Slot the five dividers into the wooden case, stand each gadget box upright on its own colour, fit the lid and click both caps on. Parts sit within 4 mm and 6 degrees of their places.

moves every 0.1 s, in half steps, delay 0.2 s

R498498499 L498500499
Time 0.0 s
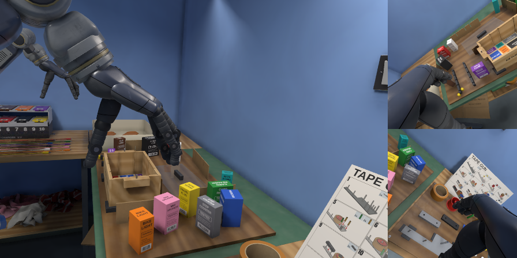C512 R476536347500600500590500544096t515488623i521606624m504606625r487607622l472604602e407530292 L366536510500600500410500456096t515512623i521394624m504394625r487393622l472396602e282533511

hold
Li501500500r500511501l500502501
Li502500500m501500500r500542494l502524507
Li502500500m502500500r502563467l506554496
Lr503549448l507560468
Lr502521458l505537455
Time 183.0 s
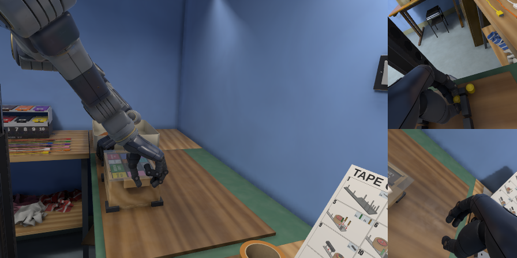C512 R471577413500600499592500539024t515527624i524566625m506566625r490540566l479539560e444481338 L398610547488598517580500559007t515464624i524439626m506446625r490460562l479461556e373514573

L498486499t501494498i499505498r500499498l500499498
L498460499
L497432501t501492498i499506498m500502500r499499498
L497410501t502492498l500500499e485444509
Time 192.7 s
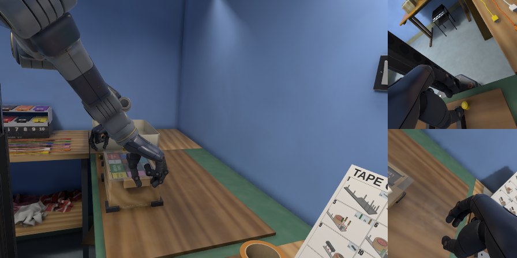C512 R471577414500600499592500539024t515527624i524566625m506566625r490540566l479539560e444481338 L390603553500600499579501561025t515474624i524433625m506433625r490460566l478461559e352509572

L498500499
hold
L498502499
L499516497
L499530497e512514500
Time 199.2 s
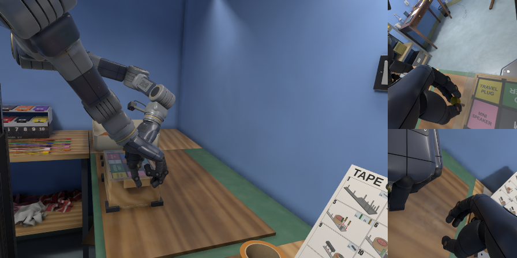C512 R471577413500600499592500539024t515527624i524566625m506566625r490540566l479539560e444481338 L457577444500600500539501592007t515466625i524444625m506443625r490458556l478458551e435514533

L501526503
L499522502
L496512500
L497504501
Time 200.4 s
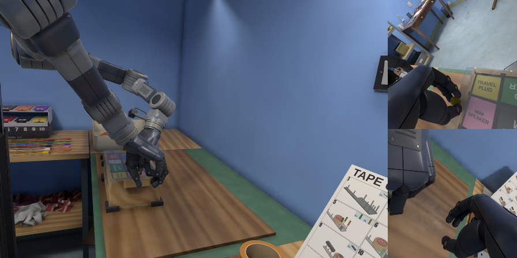C512 R471577413500600499592500539024t515527624i524566625m506566625r490540566l479539560e444481338 L458583444499600496538504592009t515467625i525443625m506442625r490458556l478458551e434518534

L491476485503500499500t500505500i500492500m500493500r500501502l501502502
L485488472506500499500i499494500r500502506l500501503
L486502477506500499500r500500505l501502505
L492514490r500501503l500501504
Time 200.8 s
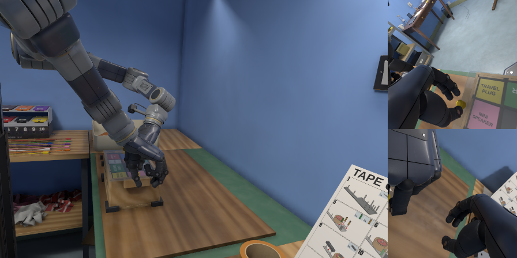C512 R471577413500600499592500539024t515527624i524566625m506566625r490540566l479539560e444481338 L457578440500600499538501592022t515473625i524435625m506435625r490459559l478460553e436515531

L496520500i500499500r500500502l500500502e502506494
L496524502r500500502l500500502
L496532502t499498499r500500502
L496542502r500500502l500500502
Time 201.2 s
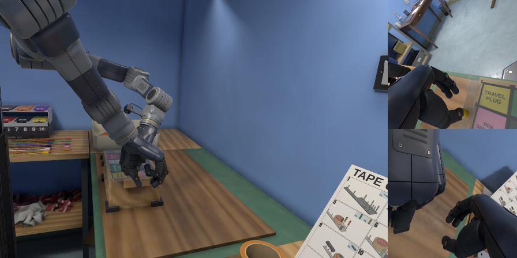C512 R471577413500600499592500539024t515527624i524566625m506566625r490540566l479539560e444481338 L456579439500600500538500593025t515475625i524434625m506434625r490459563l478460557e437515530

L496550502t500497500r500500502
L496556502l501500501
L501500498500500500500t499500502i500497500m500496500
L501500498
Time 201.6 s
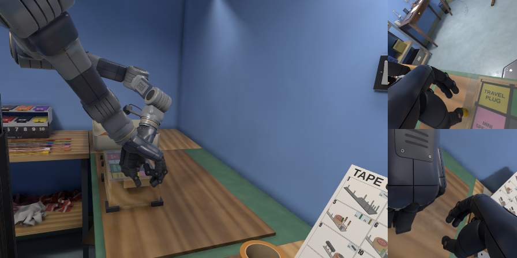C512 R471576414500600499592500539024t515527624i524566625m506566625r490540566l479539560e444482338 L456580439502600501537498593025t516474623i524434625m506434625r490459565l478460559e437515529

Lt500503501
hold
hold
Lt499501500
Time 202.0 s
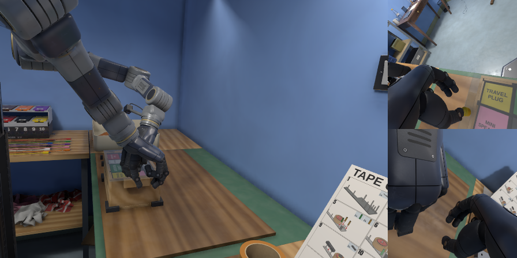C512 R471577413500600499592500539024t515527624i524566625m506566625r490540566l479539560e444481338 L457580438501600502537498593029t516475624i524431625m506430625r490459566l479460559e437515529

L498502503t500502500
L499500502
L500498504t500498500i500504500m500504500
L500494514499500502500t501496500i500501500m500501500e496494510
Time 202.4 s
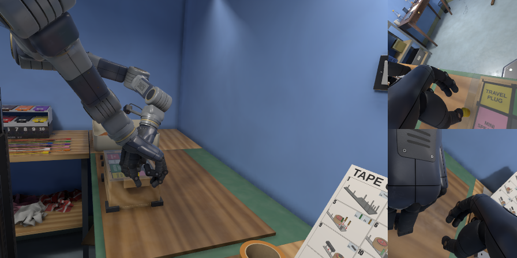C512 R471577413500600499592500539024t515527624i524566625m506566625r490540566l479539560e444481338 L457580438501600501537498593031t515476624i524431625m506430625r490459566l479460559e437515529

L501494524t501492498i499503499m500503499r500500498l500500498e494492517
L503502525497500501500t500499500i500501500m500501500r500501500l500501500
L502512520t500497500i500502500m500503500
L500518512499500502500t500502501i500500501m500501501
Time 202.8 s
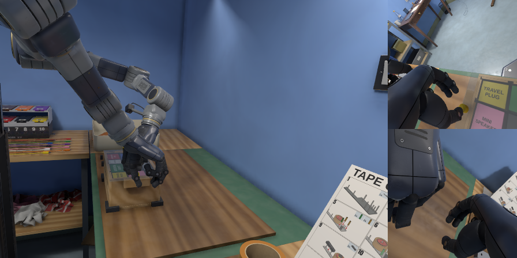C512 R471577413500600499592500539024t515527624i524566625m506566625r490540566l479539560e444481338 L458579442501600501537499593022t515470623i523434625m506433625r490459565l479460558e435515532

L498518503t500498500i500501500m500501500
L497510501t500502500i500500501
Li501500500
Li501500500
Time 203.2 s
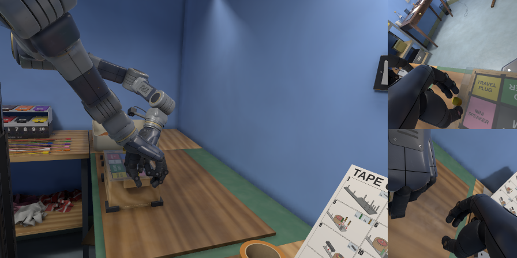C512 R471577413500600499592500539024t515527624i524566625m506566625r490540566l479539560e444481338 L458583444499600500537501593021t515470624i523434625m506434625r490460565l479461559e435517533

Li500500499
Lt500496501i499506500m500504501
Li499505500m500504500
Lt500496500i500505500m500505500
Lt500494500i500505500m500505500
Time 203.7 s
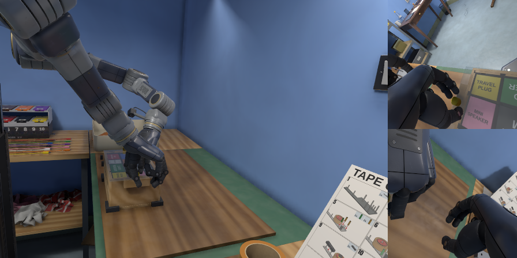C512 R471577413500600499592500539024t515527624i524566625m506566625r490540566l479539560e444481338 L458583444500600500537500593018t515471625i524437625m506437626r490460565l479461559e434517533

Lt500494500i500505500m500505500
Lt500497500i500505500m500505500
L497500501t500496499i500502499m500501499
Lt500494498i499502499m500502499r500499499l500499499
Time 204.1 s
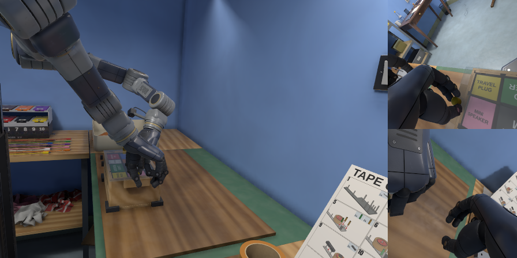C512 R471577413500600499592500539024t515527624i524566625m506566625r490540566l479539560e444481338 L458583444500600500537500593009t515467625i524442626m506442626r490460565l479461559e435517533

Lr500500498l500499498
L497494501m500502499r500500497l500500498
L497492501i500503499l500500498
L497492501
Lr499499498l500499498
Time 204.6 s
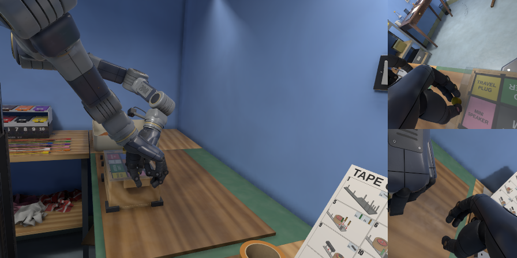C512 R471577413500600499592500539024t515527624i524566625m506566625r490540566l479539560e444481338 L458582444499600500537500593009t515466625i524442626m506441626r491460563l479461557e435517533

hold
hold
L497472501t500496499i499502499m500502499
L496452507t500499500i500501500m500501500e502472511
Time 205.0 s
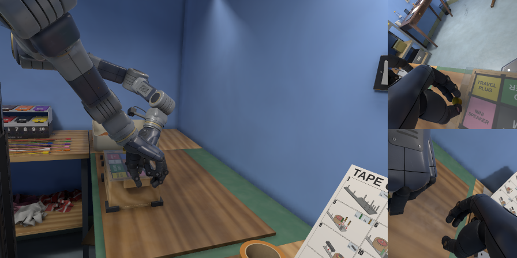C512 R471577413500600499592500539024t515527624i524566625m506566625r490540566l479539560e444481338 L458582444500600500537500593009t515466625i524442626m506441626r490459561l478460555e435517533

L482464540t500505500i500495500m500496500r500500502l500500501e485478538
L466484576t500513500i500487500m500488500l500500502e462490568
L459494595t500519500i500480500m500481500e447494580
L457498598t500519500i500480500m500480500r500500502l500500502e436500578
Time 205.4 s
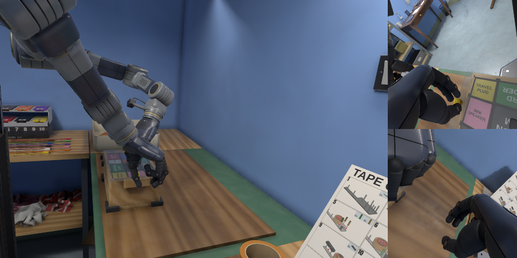C512 R471577413500600500592500539024t515527624i524566625m506566625r490540566l479539560e444482338 L455575452500600500537500593016t515469624i524438625m506438625r490459562l478460556e431513542

L458500596r500500502e431500572
L456500595r500500502e427494567
L456500595r500500502l501500501e421494561
L458500596e415496555
